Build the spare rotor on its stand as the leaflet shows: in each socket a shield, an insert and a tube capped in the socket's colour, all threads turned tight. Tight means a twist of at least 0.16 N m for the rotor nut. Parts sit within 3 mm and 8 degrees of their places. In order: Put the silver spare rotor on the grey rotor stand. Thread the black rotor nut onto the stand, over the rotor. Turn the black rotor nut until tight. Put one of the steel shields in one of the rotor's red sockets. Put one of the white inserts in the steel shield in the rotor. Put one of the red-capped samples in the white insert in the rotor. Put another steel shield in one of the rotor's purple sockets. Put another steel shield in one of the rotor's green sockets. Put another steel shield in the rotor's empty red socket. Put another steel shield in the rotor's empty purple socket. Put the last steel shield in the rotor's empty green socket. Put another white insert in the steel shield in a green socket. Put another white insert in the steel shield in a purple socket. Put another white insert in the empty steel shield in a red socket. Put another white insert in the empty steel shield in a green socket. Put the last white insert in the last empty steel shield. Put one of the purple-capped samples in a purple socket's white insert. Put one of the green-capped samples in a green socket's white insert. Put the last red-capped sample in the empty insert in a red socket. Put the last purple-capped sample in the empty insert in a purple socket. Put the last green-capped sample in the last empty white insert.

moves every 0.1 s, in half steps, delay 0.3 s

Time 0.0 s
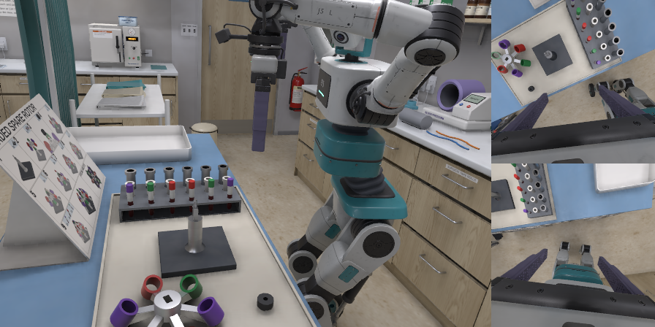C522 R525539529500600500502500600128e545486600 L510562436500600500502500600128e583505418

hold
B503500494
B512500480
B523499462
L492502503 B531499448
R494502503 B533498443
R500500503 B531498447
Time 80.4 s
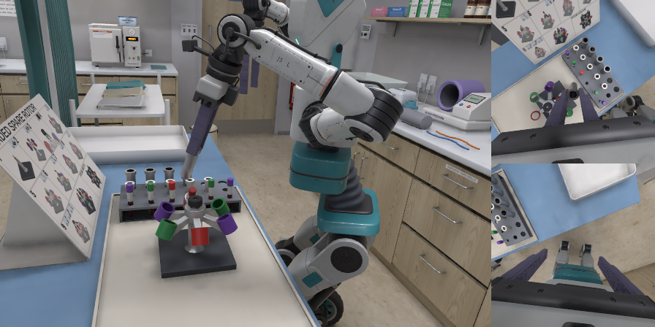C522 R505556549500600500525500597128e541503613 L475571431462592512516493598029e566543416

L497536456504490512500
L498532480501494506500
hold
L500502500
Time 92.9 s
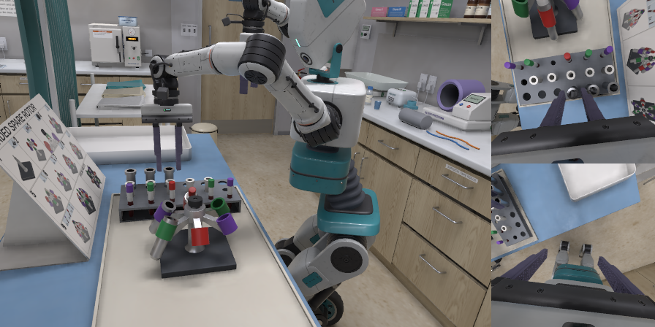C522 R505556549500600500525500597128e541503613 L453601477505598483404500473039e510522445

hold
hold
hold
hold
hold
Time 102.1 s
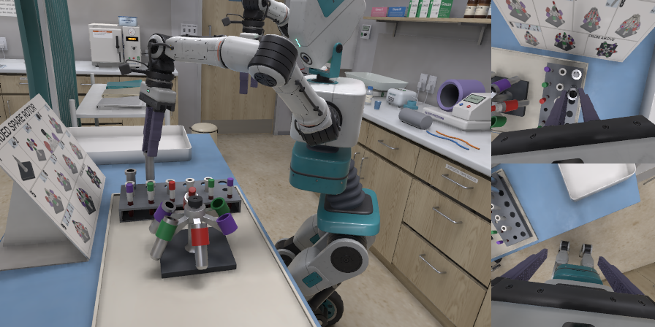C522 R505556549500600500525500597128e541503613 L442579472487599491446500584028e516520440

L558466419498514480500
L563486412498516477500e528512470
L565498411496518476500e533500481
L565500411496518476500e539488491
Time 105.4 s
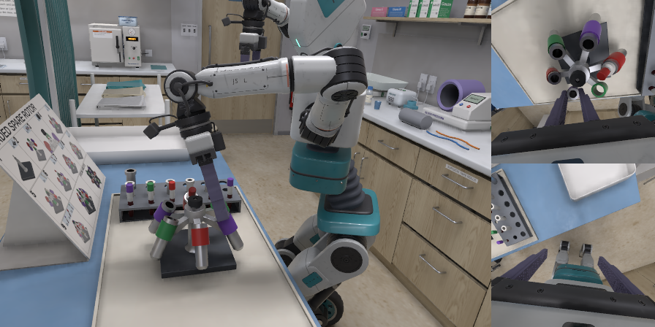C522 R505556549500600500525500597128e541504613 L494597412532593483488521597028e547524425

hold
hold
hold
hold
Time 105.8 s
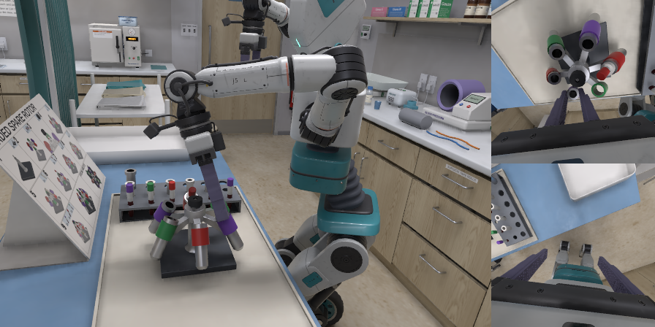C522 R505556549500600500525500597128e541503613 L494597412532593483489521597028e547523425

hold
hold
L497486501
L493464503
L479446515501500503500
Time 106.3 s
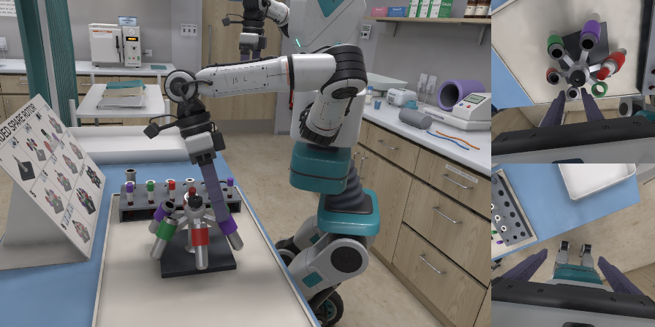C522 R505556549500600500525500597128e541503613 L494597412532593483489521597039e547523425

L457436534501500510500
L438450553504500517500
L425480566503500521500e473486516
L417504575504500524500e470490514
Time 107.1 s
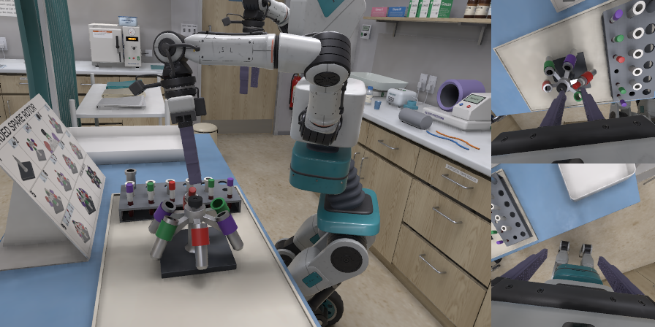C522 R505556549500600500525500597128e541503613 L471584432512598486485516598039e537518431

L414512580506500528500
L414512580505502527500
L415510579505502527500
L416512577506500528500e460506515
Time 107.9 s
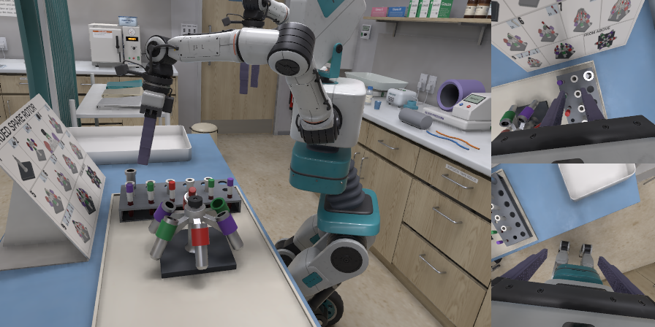C522 R505556549500600500525500597128e541503613 L437589464477597492483504598039e520516441

L496546502501500506500
L499532502
L500516500
hold
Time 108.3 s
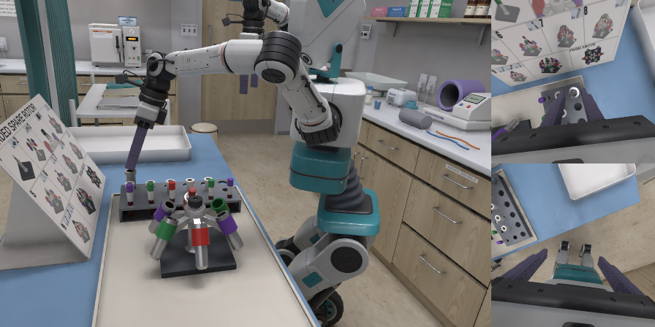C522 R505556549500600500525500597128e541503613 L430598470467594494483500599039e517521439

hold
hold
L500500500500500500461
hold
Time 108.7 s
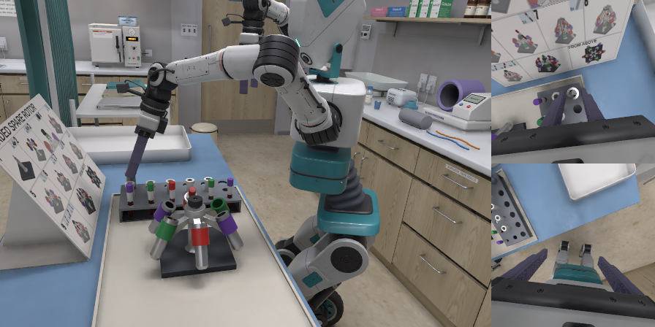C522 R505556549500600500525500597128e541503613 L430601470466594494483500599039e517521439

hold
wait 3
L500488500
L500466500
L500438500
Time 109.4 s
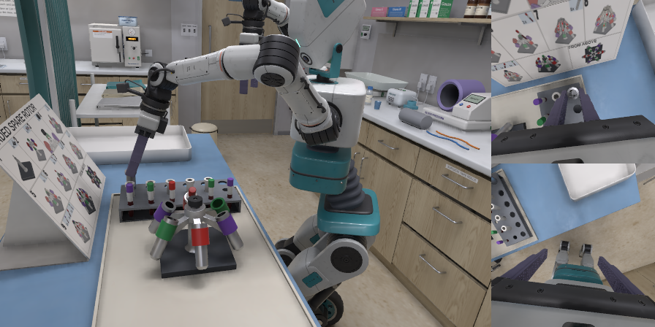C522 R505556549500600500525500597128e541503613 L430601470466594494483500599029e517521439

L501414498
L507404493501500498500
L523408479503498495500
L542428460507496493500
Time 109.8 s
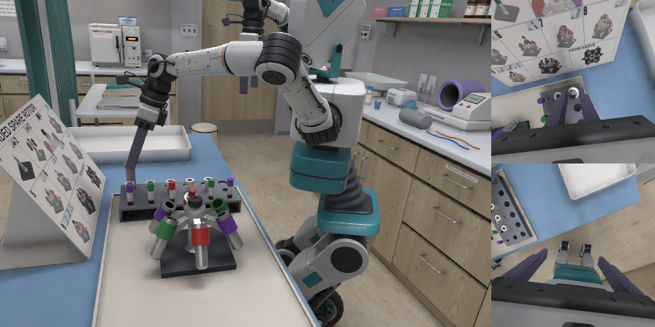C522 R505556549500600500525500597128e541503613 L430591470466594495483500599029e519519439

L558460442510494488500
L570484430512492484500
L575496426512492484500
L576498425512492484500e545536455
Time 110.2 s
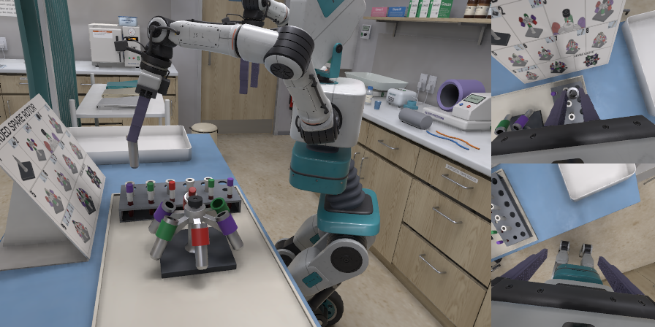C522 R505556549500600500525500597128e541503613 L436573464470595498481496598029e526519435

L577500426512492481500
L576500428512492481500
L575500426512492481500
L576498425512492481500e539512487
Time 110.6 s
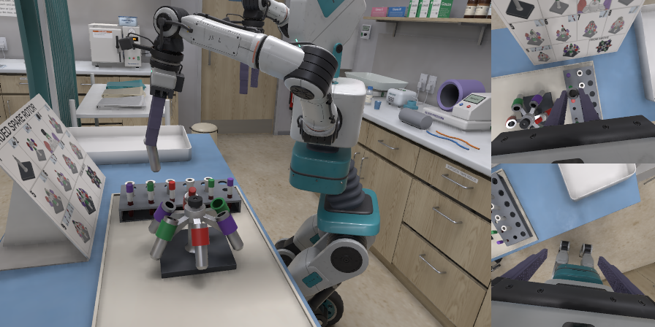C522 R505556549500600500525500597128e541503613 L455572446483598508474488596029e536527424

L576498428512492481500e548482502
L574502431511492483500e546472510
L567514436511492483500e534478510
L551526449509494486500e523488505
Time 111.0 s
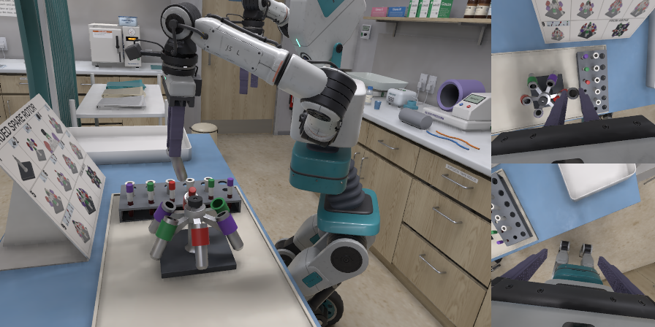C522 R505556549500600500525500597128e541503613 L471571430495598518467482593029e545531421

L531536470504496490500e513500499
L513532487502498494500
hold
hold
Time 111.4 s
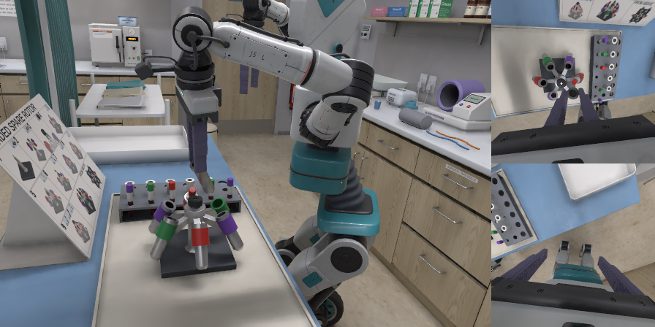C522 R505556549500600500525500597128e541503613 L482575420502597524462478590029e551529421

hold
L503504502
L505508503
L506514506
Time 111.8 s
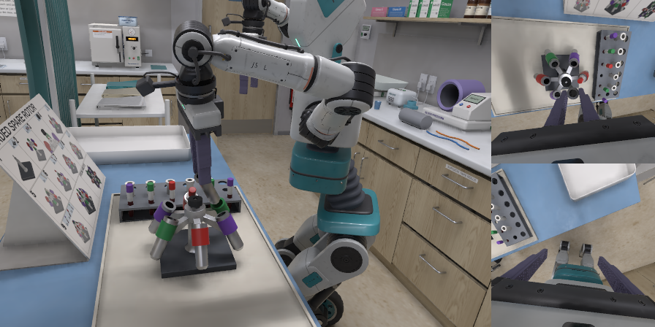C522 R505556549500600500525500597128e541503613 L482578419504597525461479590029e551530421

L508522510
L515534514
L522546518
L522552521
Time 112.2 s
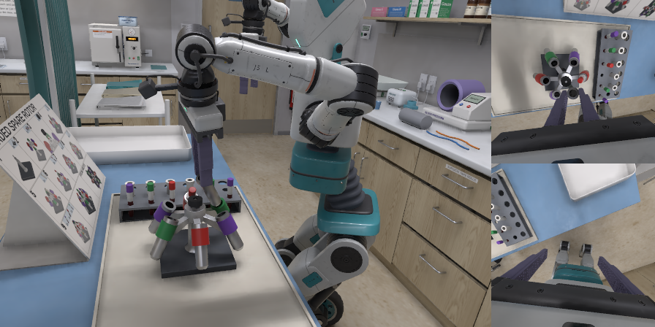C522 R505556549500600500525500597128e541503613 L484581420504597525461479590029e553531420

L521552520
L515540517
L511526512
L506514506
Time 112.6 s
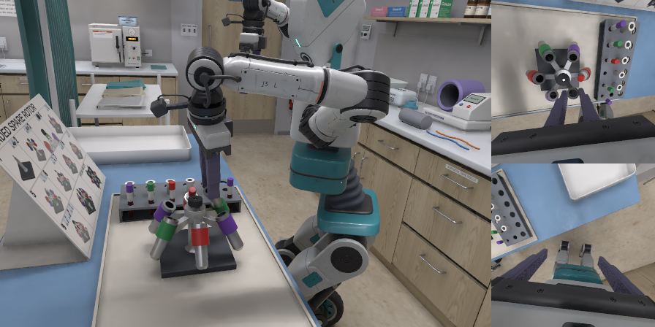C522 R505556549500600500525500597128e541503613 L488592425504597525461479590029e560534419

hold
hold
L500500500500500500511
hold
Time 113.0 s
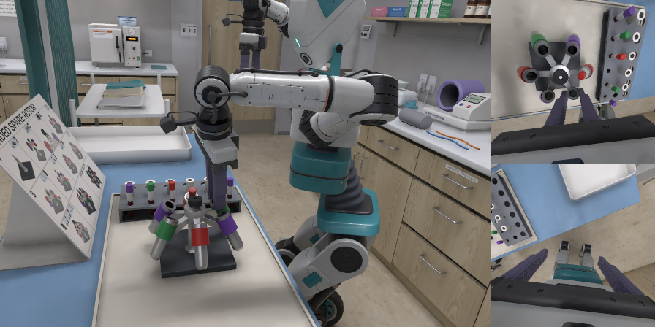C522 R505556549500600500525500597128e541503613 L490596426504597525461479590029e562534419

hold
hold
hold
hold
L500496500
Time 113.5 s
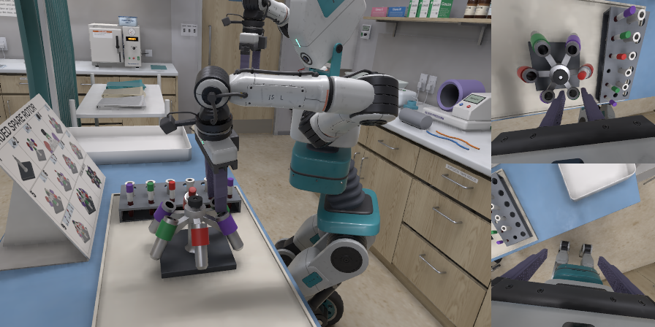C522 R505556549500600500525500597128e541503613 L490596426504597525461479590040e562534419

L497480498e497490505
L492462502499500502500
L487460528493500503500
L484470559489500507500
L483490579485500509500
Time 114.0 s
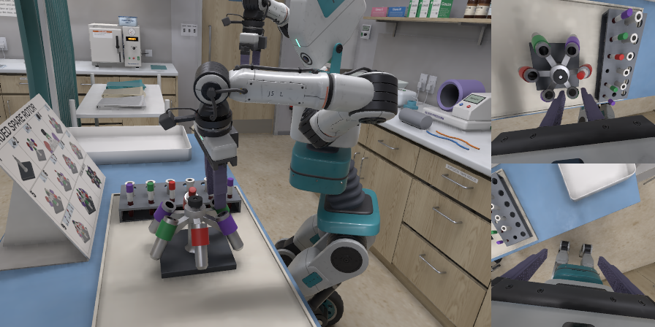C522 R505556549500600500525500597128e541504613 L489591427503597524461479590040e561532420

L485506588484500511500
L483512591485500512500
L485512592485500512500e487468518
L485512592485500512500e478460524
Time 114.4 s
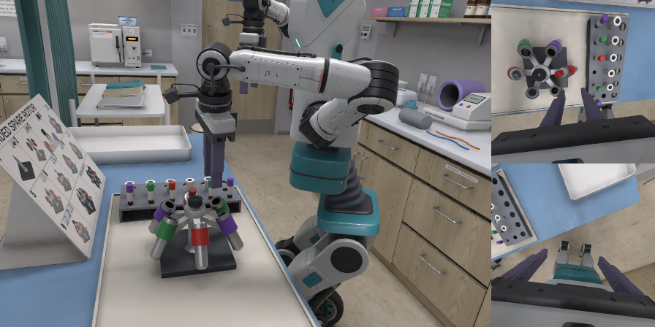C522 R505556549500600500525500597128e541504613 L486589442497599513462487592040e562528422

L485514592485500512500
L487520581486500510500e459470524
L487530565489500510500e453488511
L491540541494500506500e461502499
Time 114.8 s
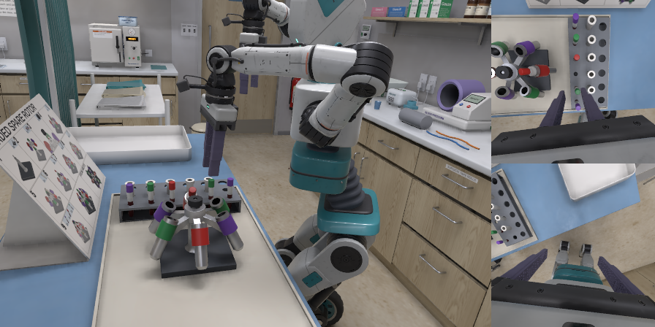C522 R505556549500600500525500597128e541503613 L482592464488599498463497593040e556519428

L495546518498502503500
L498542506
L501534503502500501500
L500520500
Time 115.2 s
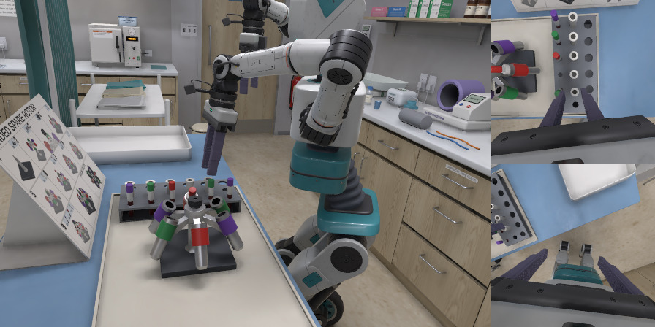C522 R505557549500600500525500597128e541503613 L481600472484599493463501593040e548517430

hold
hold
hold
L500500500500500500460
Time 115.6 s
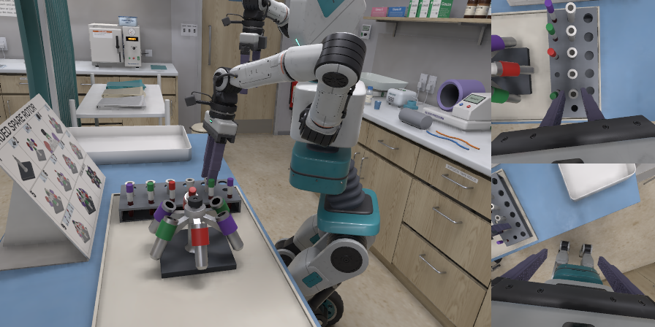C522 R505556549500600500525500597128e541503613 L481605472484598493463500593040e546518429

hold
hold
hold
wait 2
L500496500
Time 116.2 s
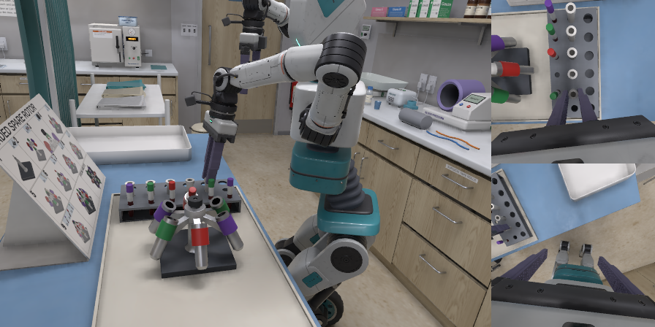C522 R505556549500600500525500597128e541503613 L481605472484598493463500593023e546518429

L500476500
L500450500
L500420500
L499402494501500498500e518496502
L502404475506498494500e510518485
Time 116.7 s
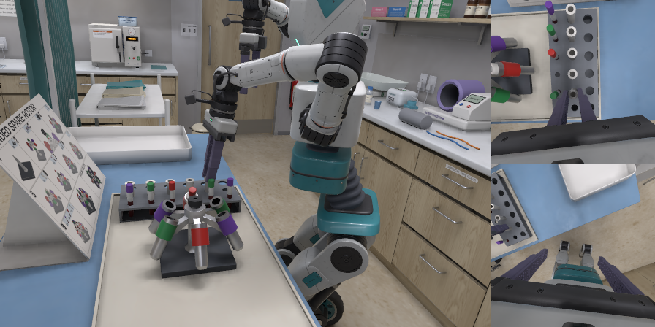C522 R505556549500600500525500597128e541503613 L481601472484598494463500593023e548518429

L504418448509494489500e507524481
L502448421513490482500e506522483
L504476403516490479500e504520486
L505490394517488477500
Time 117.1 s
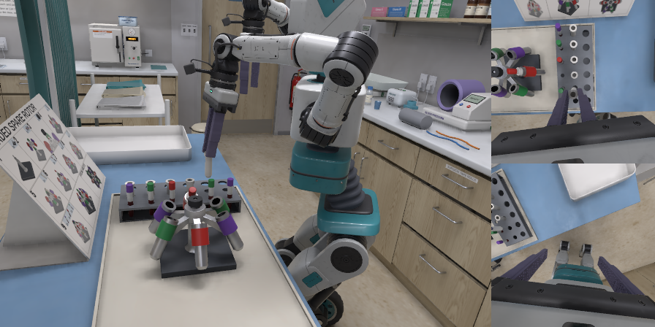C522 R505556549500600500525500597128e541503613 L481581468486599497462498593023e552520427

L506492393515488476500
L505494394515488476500e474508496
L505498394515488476500e466490509
L505504399514490478500e456488513
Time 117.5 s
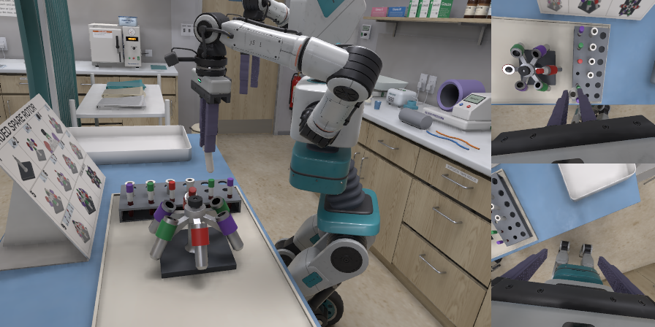C522 R505556549500600500525500597128e541503613 L482574447501600510454492588023e551526423

L504514411513490480500e450504504
L502530440510492485500
L501540468504496490500
L501528487
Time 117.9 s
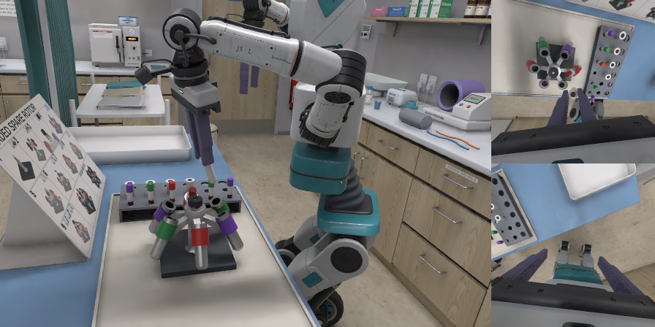C522 R505556549500600500525500597128e541503613 L482574426516596523446489583023e542526424

hold
L500502500500500500500
hold
hold
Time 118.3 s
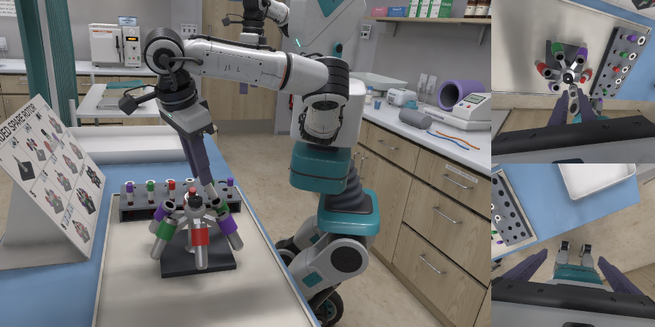C522 R505556549500600500525500597128e541503613 L483580419521594527443489581023e539528423

L502504501498500499500
L503508502
L507514504498502499500
L509520508
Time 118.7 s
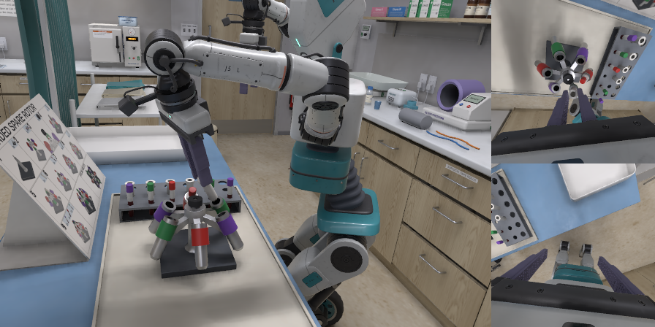C522 R505556549500600500525500597128e541503613 L483580420521594527443490581023e539529423

L511530512
L514538516
L517542518
L519542519
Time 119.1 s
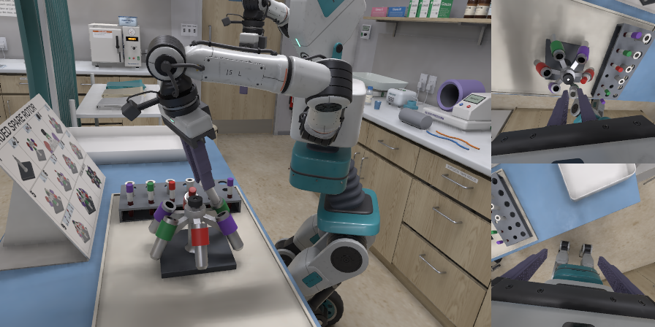C522 R505556549500600500525500597128e541503613 L484584421522594526443491582023e542530422

L515532514
L511522509
hold
L502502501
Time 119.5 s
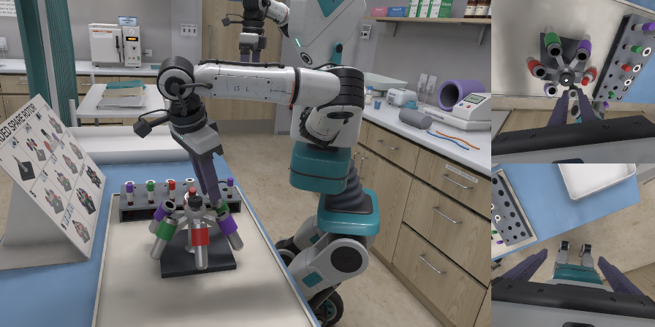C522 R505556549500600500525500597128e541503613 L488593425522594526443491582023e548532420

L500502500501500498500
hold
hold
L500500500500500500511
